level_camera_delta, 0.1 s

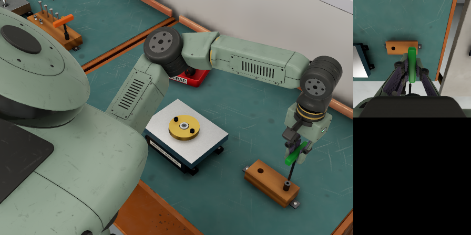R 288 824 668, -1 100 0, 70 0 -71, 14. Base. Camera 1006, 0 72 69, 100 1 0

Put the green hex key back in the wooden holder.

R500509500500500500486 B500500500
